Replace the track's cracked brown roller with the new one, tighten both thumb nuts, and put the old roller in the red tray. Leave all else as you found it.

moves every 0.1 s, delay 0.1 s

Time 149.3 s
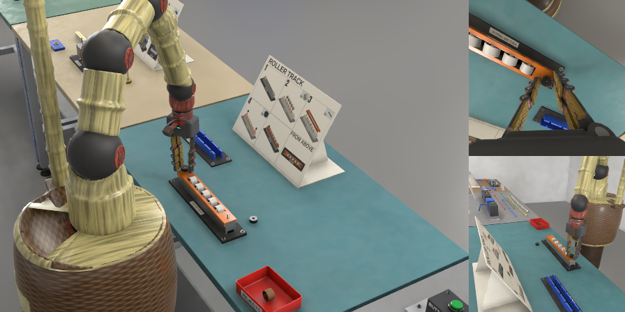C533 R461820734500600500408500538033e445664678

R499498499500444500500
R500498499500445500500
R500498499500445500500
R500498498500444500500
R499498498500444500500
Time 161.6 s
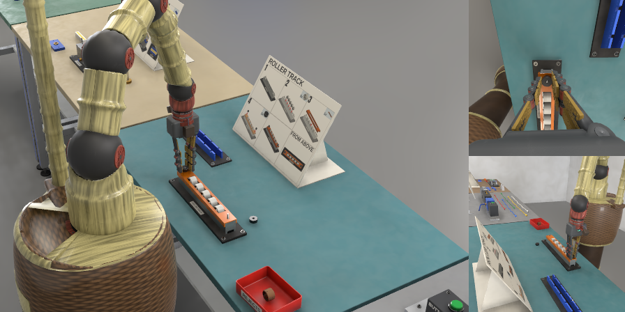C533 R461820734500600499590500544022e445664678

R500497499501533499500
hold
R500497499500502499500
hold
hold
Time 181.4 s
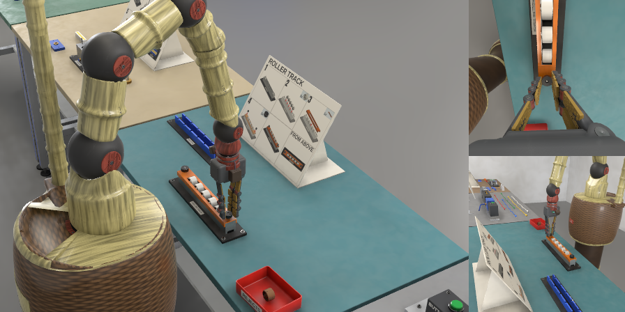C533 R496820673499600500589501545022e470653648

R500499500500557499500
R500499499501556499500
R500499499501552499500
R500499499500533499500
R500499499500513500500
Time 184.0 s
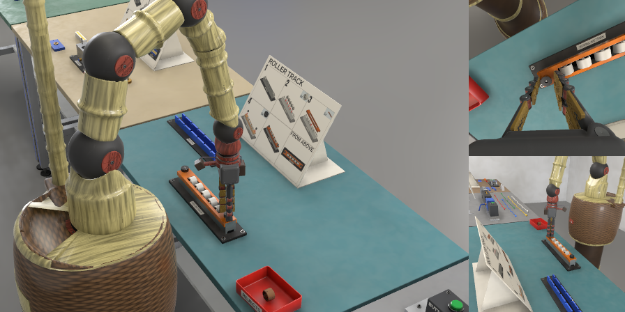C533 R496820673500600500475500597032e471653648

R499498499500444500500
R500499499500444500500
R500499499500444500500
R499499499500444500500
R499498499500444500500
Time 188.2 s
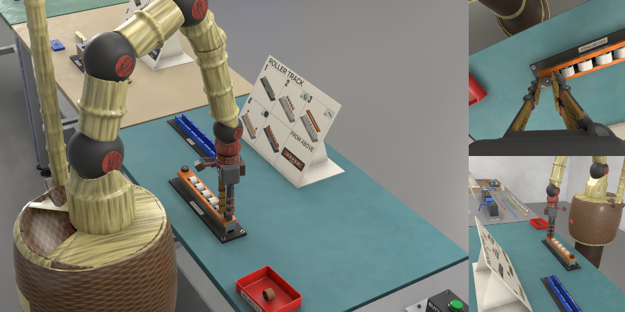C533 R496820673500600500490500599023e471653648

R501498499500555499500
R501498499500555499500
R501498499500555499500
R501498499500555499500
R501498499500555499500
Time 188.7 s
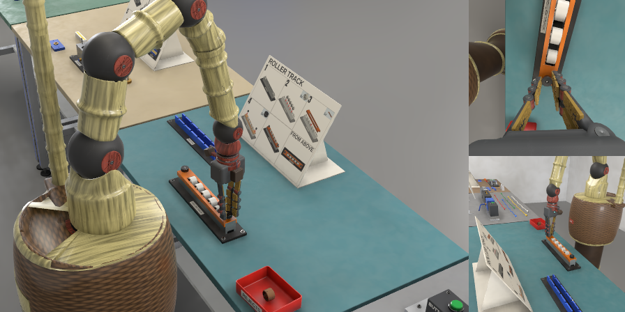C533 R496820673500600500579501561023e471653648

R501498499500555499500
R501498499500555499500
R500498499500551499500
R500498498500532499500
R500498498500512499500
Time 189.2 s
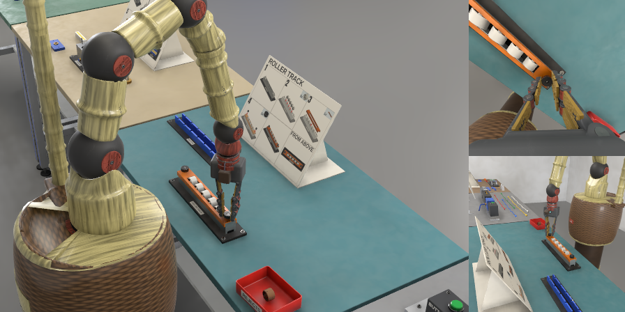C533 R496820673499600500594500467023e471653647

hold
hold
R500498498500499500510
hold
R500498498500499499500
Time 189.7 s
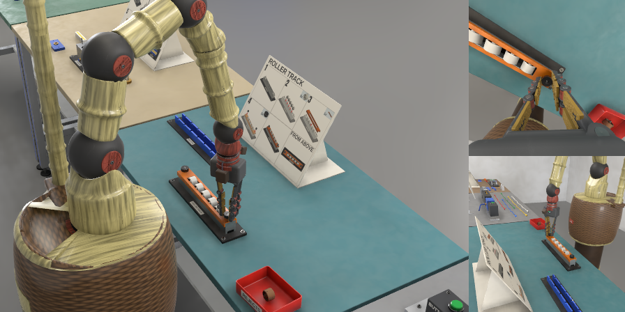C533 R496820673499600500590501457023e471653647

R500498498500497499500
R500498499500490500500
R499498500500480500500
R499499499500465500500
R499499498500452500500
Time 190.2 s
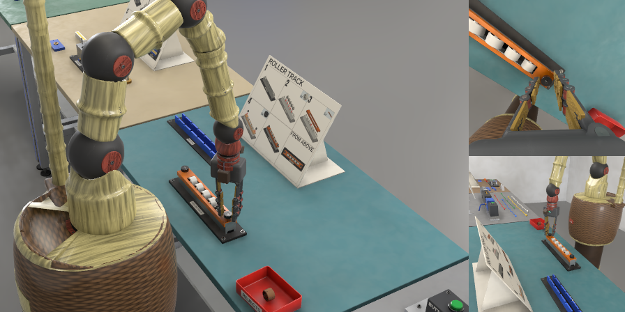C533 R496820673500600500596500471033e470653647

R500498498500446500500
R500498499500444500500
R500498499500444500500
R499499499500444500500
R499499499500444500500
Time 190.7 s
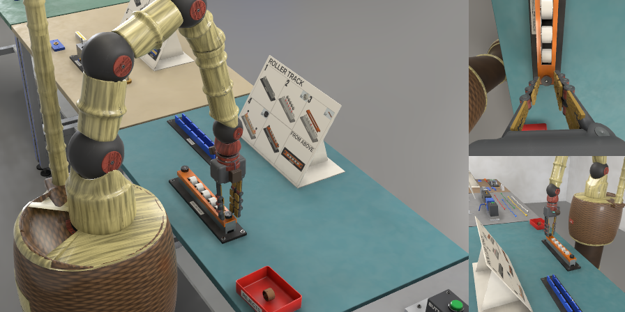C533 R496820673500600500578500563033e470653647

R499498498500444500500
R500498498500445501500
R500498499500445501500
R500499499500444500500
R499499499500444500500
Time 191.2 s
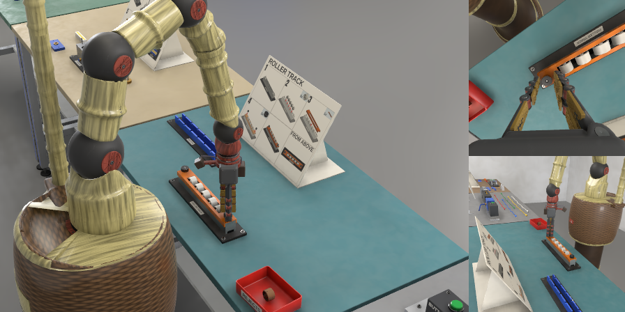C533 R496820673500600500486500599033e471653648

R499499498500444500500
R500498499500444500500
R500498498500444500500
R499498499500444500500
R499499499500445500500
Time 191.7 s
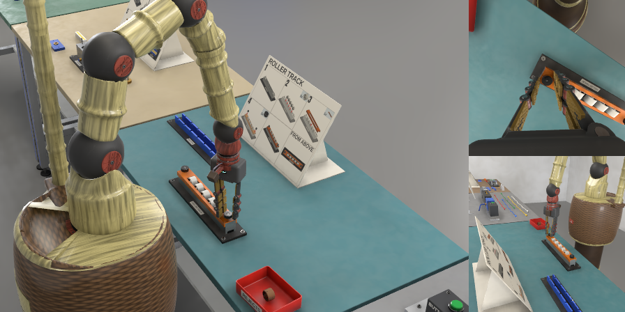C533 R496820673500600500407500538033e471653648

R499499499500445500500
R500499498500444501500
R500498499500444501500
R500498499501444500500
R499498499501444500500
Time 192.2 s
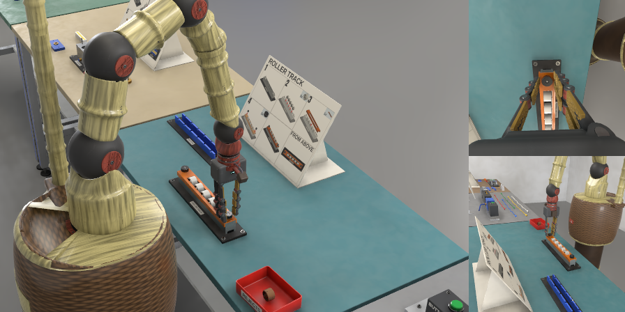C533 R496820673499600499420499440033e471653648

R499498498500444500500
R499498499500445500500
R499499499500445500500
R500499499500448500500
R500498499501467500500
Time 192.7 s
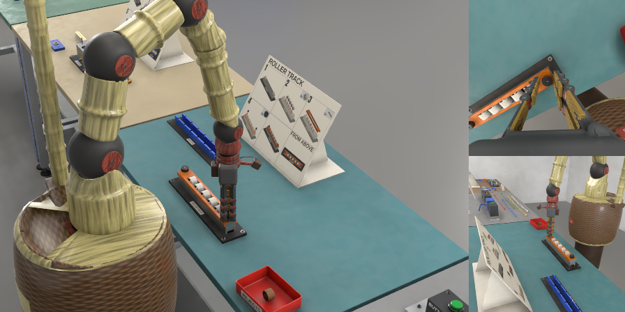C533 R496820673500600499511499401033e471653648

R500498498501488500500
hold
hold
R499498499500501500482
hold
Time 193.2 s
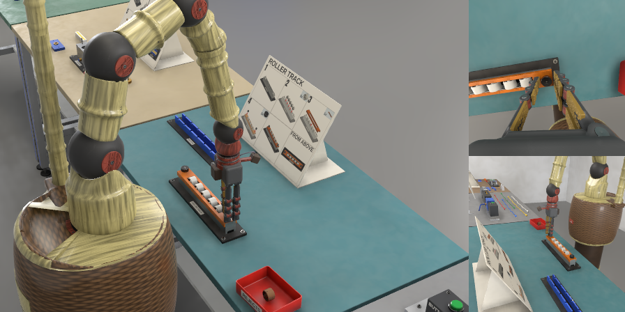C533 R496820673500600500540500408033e471653648

R499499499500501500500
R499499499500503500500
R500498499500510500500
R500498499500519500500
R500498499500535500500
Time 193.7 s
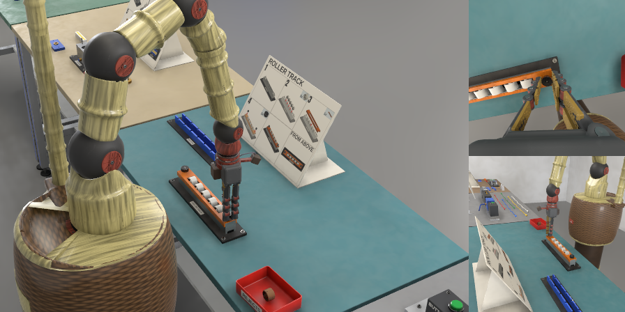C533 R496820673500600500529500404024e471653648

R500498499500548500500
R499498499500555499500
R499498499500556499500
R499498499500556500500
R499498499501556500500
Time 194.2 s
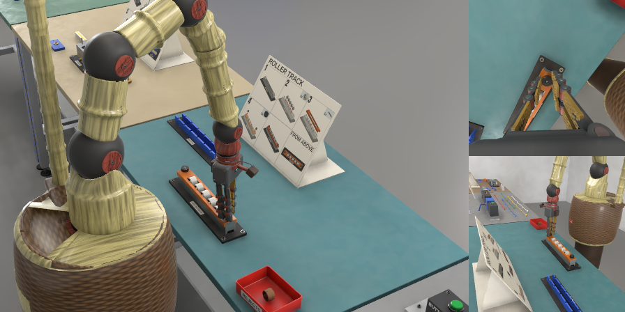C533 R496820673500600499442500418023e471653648

R499498499501556500490
R500498499500556500500
R500498499500556500500
R500498500500556500500
R500498500501556500500
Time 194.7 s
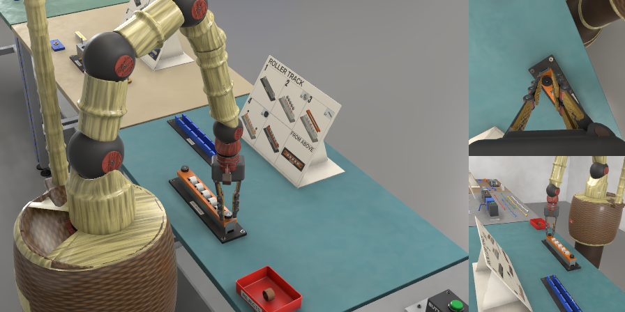C533 R496820673500600499400500509022e471653648

R500498500501556499500
R500498500500556499500
R500498500500556500500
R500498500500556500500
R500498500500556499500
